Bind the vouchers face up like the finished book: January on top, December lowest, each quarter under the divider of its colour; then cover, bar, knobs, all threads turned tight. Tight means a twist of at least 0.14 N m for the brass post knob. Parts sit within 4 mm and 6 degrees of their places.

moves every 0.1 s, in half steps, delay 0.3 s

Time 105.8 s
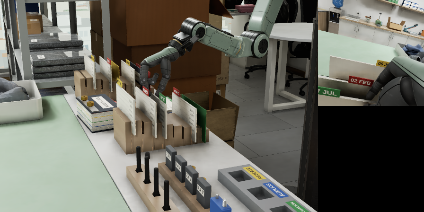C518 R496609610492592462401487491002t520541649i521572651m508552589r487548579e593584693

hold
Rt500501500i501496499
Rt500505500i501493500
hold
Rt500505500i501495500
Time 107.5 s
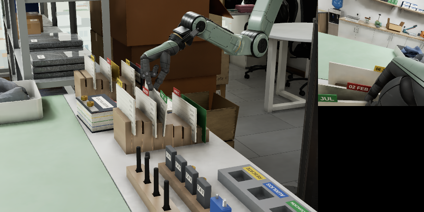C518 R496603611491592461401487492000t515548647i522564650m508552581r487549572e592583692

R500526500m500501498r500501498
R502522502
R502514500t513535482i508463479m500502499r500502499
hold
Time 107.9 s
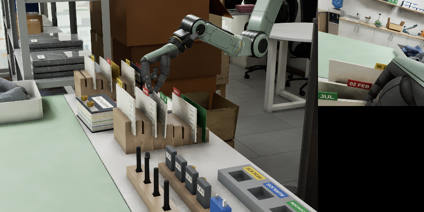C518 R496606611491592461401487492000t515548647i522564650m508552577r486550569e593584693

hold
R500504500t510527488i506471486
Rt503510497i501490496
Rt500499500i500501500r500499500
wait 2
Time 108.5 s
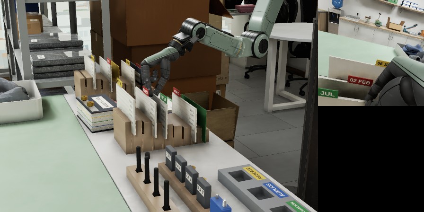C518 R496608611491592461401487492000t516548647i522564650m508554576r486552568e594584694

Rt500499500i500500499
Rt501498500i500502500
R500498500t502494500i499507499m500500502r500499504
Rt503493500i499507499m500498508r500499506
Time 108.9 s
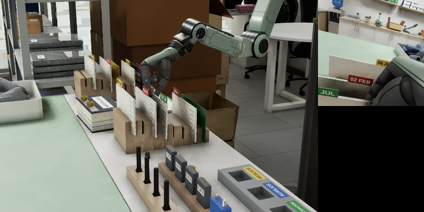C518 R496609611491592461401487492000t515546647i522566651m508554576r486551568e594584694

Rt503496501i499504500m500499505r500499506
R500502500t502499501m500499508r500499507
R500510500t501501501m499500506r500499506
R500518500m499500506r500499505
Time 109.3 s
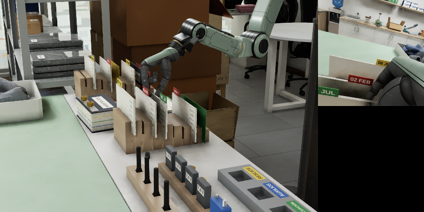C518 R496608611491592461401487491002t517541647i522571650m508554579r487550571e594584694

R500514500
Rm500500502
hold
hold
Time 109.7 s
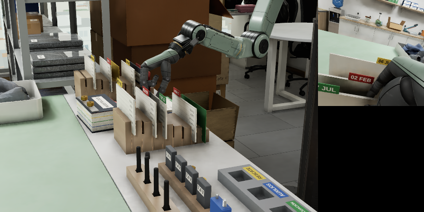C518 R496611611491592461401487491003t519540649i521572650m508553588r487549579e594584694

Rt500503500i500496500
Rt501505500i501495500
Ri501494500
Rt500505500i501494500
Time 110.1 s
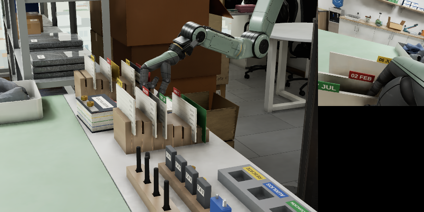C518 R496611611491592461401487491003t519540649i521572650m508553589r487549580e594585694

Rt500504500i501494500
Rt500506498i501493497
Rt503520492i504479490m500500497r500500497
Rt505534483i507467481m500500496r500500496
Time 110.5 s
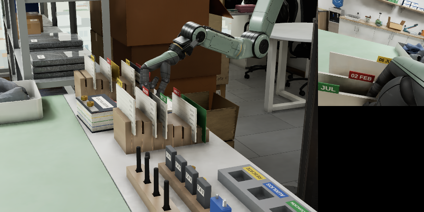C518 R496611611491592461401487491000t520545649i522567651m508553589r487549580e594585694

R500490500t505537481i506464479
R500472500m500500496r500500497
R500460500i507464480m500500496r500500497
R500460500t507535482r500500497
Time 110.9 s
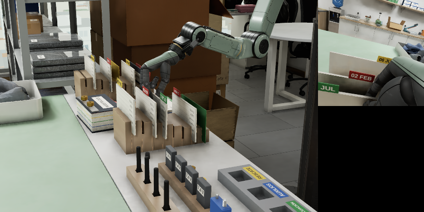C518 R496611611491592461401487491000t520547648i525564650m508553587r487549577e594585694

R500472500m500500496r500501497
R500486500r500501497
Rm500500496r500501497
hold
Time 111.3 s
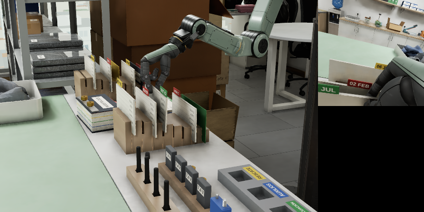C518 R496604611491592461401487492000t518548647i522565650m508553582r487549573e593584693

Rm500501497r500501497
R500484502
R500458502
R497432506
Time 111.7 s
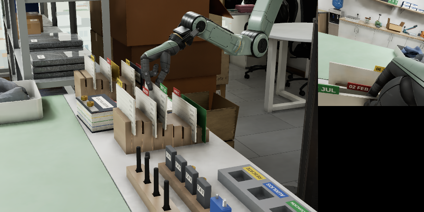C518 R496603611491592461401487491000t518548647i522565650m508553578r487550570e593583692

R493414515
R488408534
R481412554
R478426569497500504500
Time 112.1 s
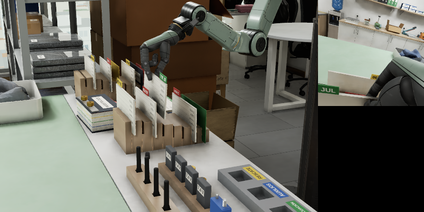C518 R496592612491592461401487492000t518548647i522565650m508554576r487551568e591582691

R480442582494502511500
R488466583489504518500
R497488575485506526500
R505504566484508532500t509535482m500500499r500501500
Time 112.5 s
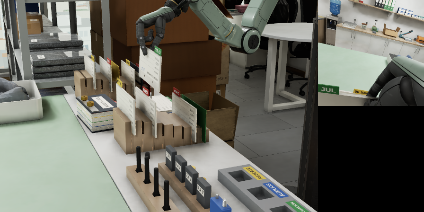C518 R492574624488591460402484492000t518548647i522565650m508554576r487551568e584579692

R510514561484510534500
R513520557482510533500
R513524555482510533500
R515528553482508532500
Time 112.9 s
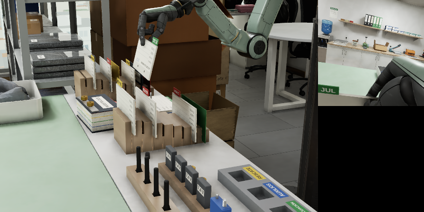C518 R490571640468582452407464500000t518548647i522565650m508554576r487551568e594587704

R518530552482508532500
R516534549484508532500
R518538548487506530500
R518540548487504528500
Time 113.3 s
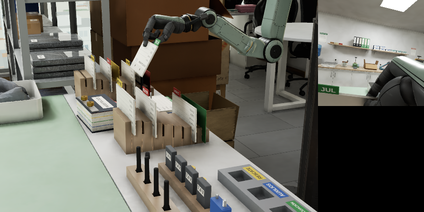C518 R492576652447564445418443512000t519548648i522565650m508554576r487552568e614594716

R519542546489502529500
R518544548491502529500
R520548550491502527500
R522554548493498527500
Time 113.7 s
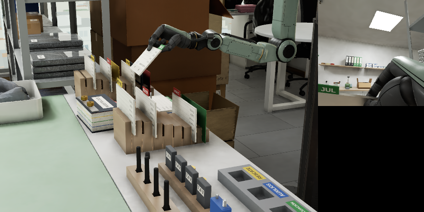C518 R495583663433545441433428522000t519548648i522565650m508554576r487552568e630595724

R523558546497498528500
R525562547500498526500
R524564549500496524500
R525562545502494523500
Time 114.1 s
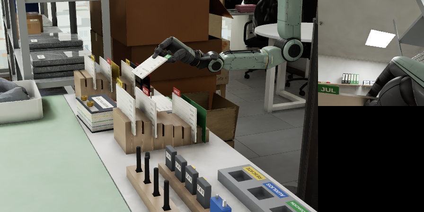C518 R500594673425527439450417525000t519548648i522565650m508554576r487552568e637595726

R522556538503494521500
R517546531501494516500
R512536524502496511500
R507522517503498507500
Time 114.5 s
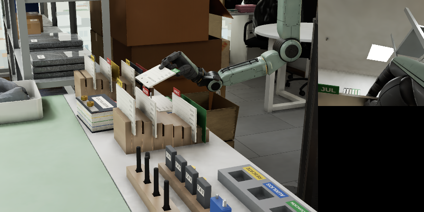C518 R506609684424512437467409523000t519548648i522565650m508554576r487552568e634595724

R503508509t510535482
hold
hold
hold
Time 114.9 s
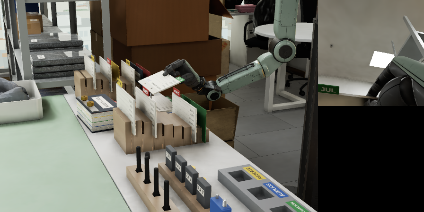C518 R508614688424508435471407521000t519548648i522565650m508554576r487552568e631595723

hold
R498506500499498504500
R496512501499498508500
R494514501498498510500
R494514501499498508500
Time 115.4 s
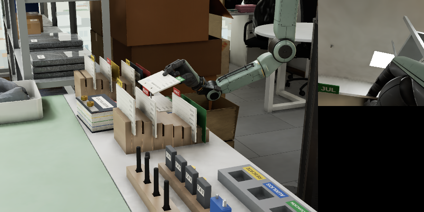C518 R508614688424509435471407521000t519548648i522564650m508554576r487552568e630595723

R498508502499498504500
R500500500
hold
hold
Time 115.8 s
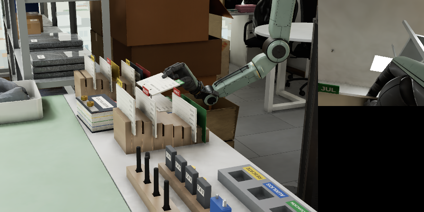C518 R507617688425503434477405522000t519548648i522564650m508554576r487552568e623595723

R502504500
R502508498502500500500
R502510498
R500510500
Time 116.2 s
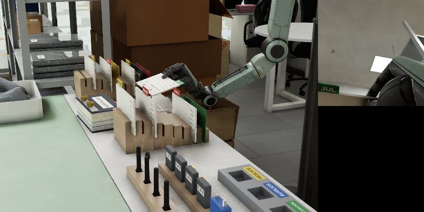C518 R507617688425503434477405522000t519548648i522564650m508554576r487552568e622595723

R500512500
R500514500
R500520500
R500524502
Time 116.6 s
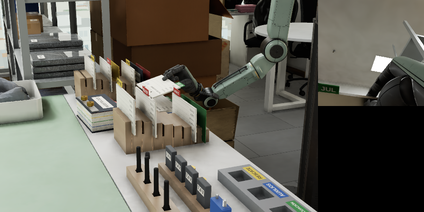C518 R507619688425503434477405521000t519548648i522564650m508554576r487552568e621595723

R500524502
R500518500t511535482
R500510500
R500504500
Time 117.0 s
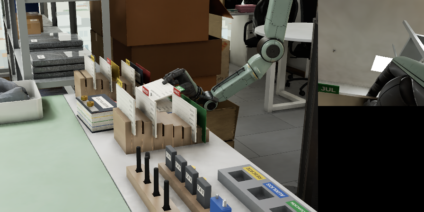C518 R507623688425503434477405521000t519548648i522564650m508554576r487552568e617594723

hold
hold
R500502500t508527488i505472487
R500506500t503510497i502490497
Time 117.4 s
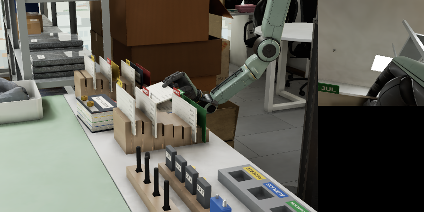C518 R507626688425503434477405521000t519548648i522564650m508554576r487552568e614594723

R500508500t500499500i499500500
R500508500i499500500
R500506500i499500499
R504504501t501500499i500501499
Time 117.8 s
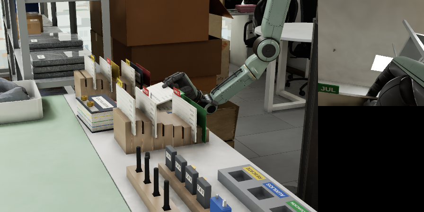C518 R507627688425503434477405521000t519548648i523565650m508554576r487552568e613594723

R517500505t501498499i500503499
R533494512t501497499i500505499
R534476512t501497500i500504500
R526458504i500502500
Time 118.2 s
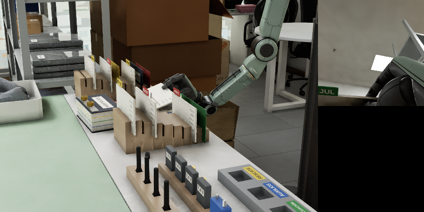C518 R507628688425503434477405521000t518545648i522567650m508554576r487552568e612594723

R507450483505500497500m500500501r500500501
R490448462510502491500i499500501m500499506r500498505
R484448451512502488500t500500501i499501501m500499505r500497508
R486452437517502485500m500499509r500497508
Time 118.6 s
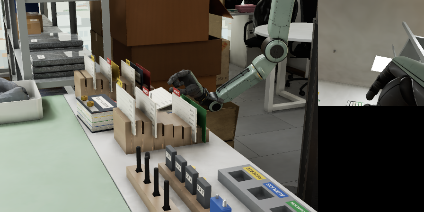C518 R514623690425504434477405520002t519541648i522571649m508554576r487552568e624595724

R488456425519502483500m500500505r500499506
R493462422519502481500m500501505r500500504
R497468424520502479500m500500503
R498472427520504477500m500500503r500500502
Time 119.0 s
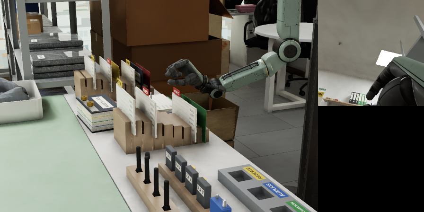C518 R511613679426517435469406511002t519541648i521572650m508553582r487549575e637595724

R504474430520504477500t500499500
R507476432520504479500m500500502
R511480435520506477500
R513482435518506477500
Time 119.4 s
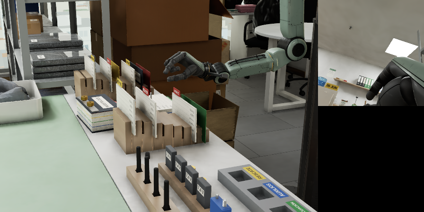C518 R510606663429538441454411498002t519541649i521572650m508553587r487548579e642594728

R517482438516506476500
R520484441517506474500
R522486443518508475500
R522490445518508475500
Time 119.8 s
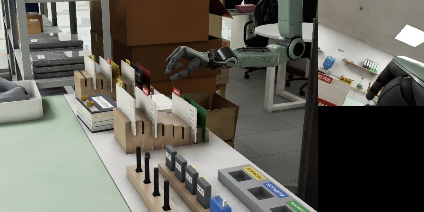C518 R513602649435558451439422488003t519540649i521572650m508553589r487548580e639594730

R522492445517510472500
R524494443517510470500
R525496445517512470500
R525500447517512470500
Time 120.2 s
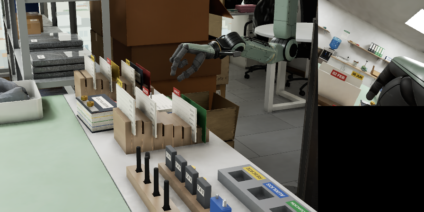C518 R518600637445575464425436483003t519540649i521572650m508553589r487548580e631595726

R525506449515514470500
R526518452515514470500
R526530456515512472500
R517548470512510480500
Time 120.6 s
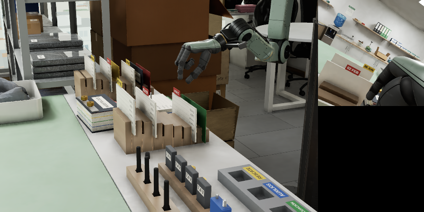C518 R524599626460589479412456483003t519540649i521572650m508553589r487548580e620594712

R509562483506506487500
R505560495
R502550500
R500538502
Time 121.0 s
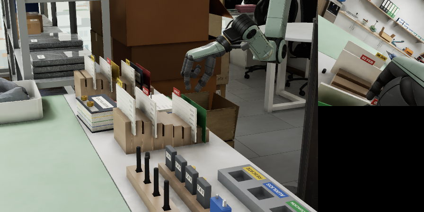C518 R530607617476597492404476489003t519540649i521572650m508553589r487548580e614591698

R500528502
hold
hold
hold
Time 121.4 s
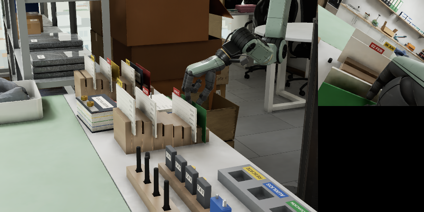C518 R531618617479598493403478489003t519540649i521572650m508553589r487548580e614591699

R500500500
Rt500502500i500497500
Rt500505500i501494500
hold
Rt500505500i501494500
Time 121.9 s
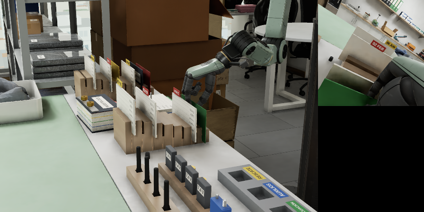C518 R531620617479597493403478489003t519540649i521572650m508553589r487548580e615591700

Rt500504500i500495500
Rt500504500
R500494500t500502499i500496499
R500480500t502517494i503482493m500500498r500500498
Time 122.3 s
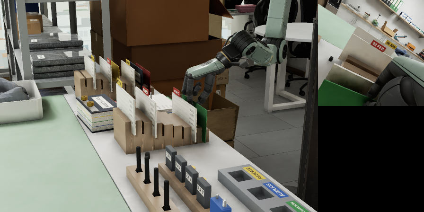C518 R531620617479597493403478489000t519545649i522565651m508553589r487548580e615591700

R500466500t504531485i506469484m500500496r500500496
R500460500t505538480i508462478
R500466500m500500496r500500496
R500482500m500500496r500500497
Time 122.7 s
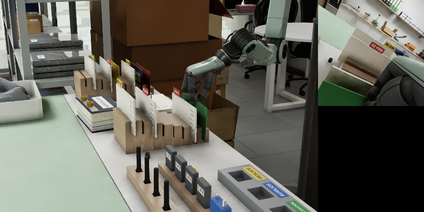C518 R531617617479597493403478489000t519547649i522562650m508553588r487548579e615591700

R500496500t506536482m500500496r500500497
Rm500500496r500501497
hold
R500492500m500500496r500501497
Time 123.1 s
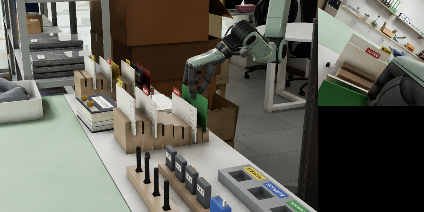C518 R531611617479597493403478489000t519549648i523562650m508553583r487548574e614591698

R500468500
R499442504m500501497r500501497
R496422511
R492414525
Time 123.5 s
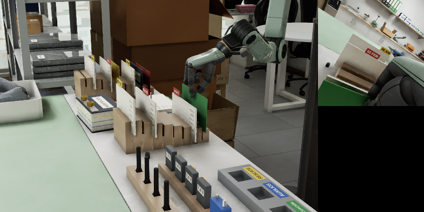C518 R531610617479597493403478489000t519549648i523562650m508553578r487550571e613591698

R485414542r500501499
R476422559500500502500
R470436570497498506500
R467454574494494511500
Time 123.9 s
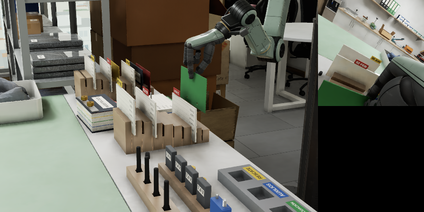C518 R530593620479597493403478489000t519549648i523562650m508554576r487550568e611589694

R466476567488488520500
R466494557485486528500
R469508550485488530500
R472516546483488530500
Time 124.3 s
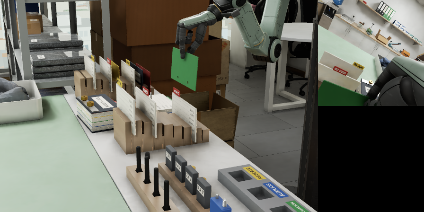C518 R522580635473595488405471487000t519549648i523562650m508554576r487551568e608590698

R475520542483490530500
R477522539483492530500
R479526539485492530500
R481530537485494530500t507536482i508463479m500500499
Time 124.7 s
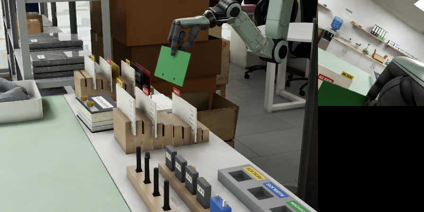C518 R515581645455585473415450482000t519549648i523562650m508554576r487551568e619594715

R483534538485496528500
R485538538485498528500
R487538538485500528500
R491540539485502528500
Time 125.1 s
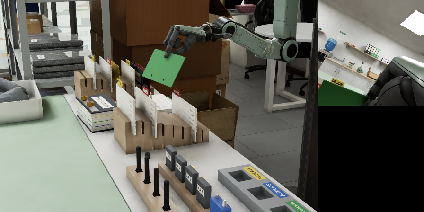C518 R509586653440570461429431485000t519549648i522562650m508554576r487551568e632595725

R496542538487502526500
R498540534488504524500
R500534535488508522500
R500534536488510520500
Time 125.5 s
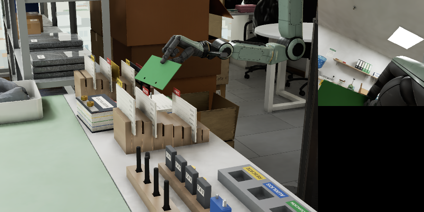C518 R506594661428552454445417494000t519549648i522562650m508554575r487551568e640594729

R505540539488512522500
R511546544486514524500
R515548545486516522500
R515544541488518520500
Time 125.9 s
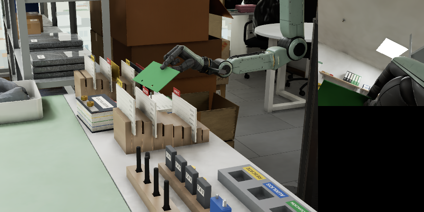C518 R506602669418534455459409505000t519549648i522562650m508554575r487551568e642594729

R514536535491516517500
R510528526494512513500
R506516513495508507500
R501506504
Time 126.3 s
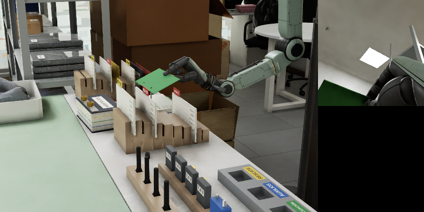C518 R509611679408516463476405518000t519549648i522562650m508554575r487551568e639594728

R498500498500500500500
R498498498
hold
hold
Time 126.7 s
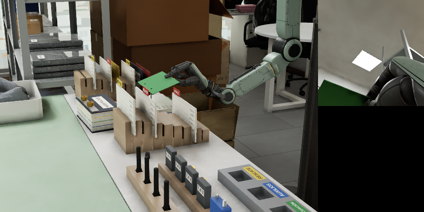C518 R510614682406511467481404522000t519549648i522562650m508554575r487551568e636595726

R500504500499498504500t508536481
R500510500499498506500
R498514498501498508500
R500514498501498508500
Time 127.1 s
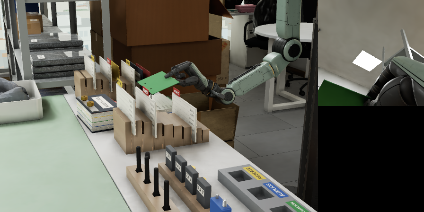C518 R510614682406510467482404522000t519549648i522562650m508554575r487551568e636595726

R500514500
R500514500
R500512500
R498510500
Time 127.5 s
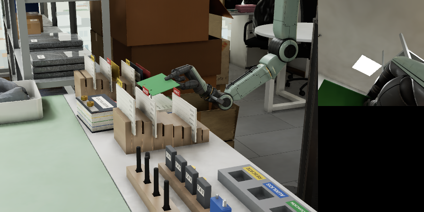C518 R510617682406505465487403522000t519549648i522562650m508554575r487551568e632595725

R498510500
R500512500
R500520500
R500524500
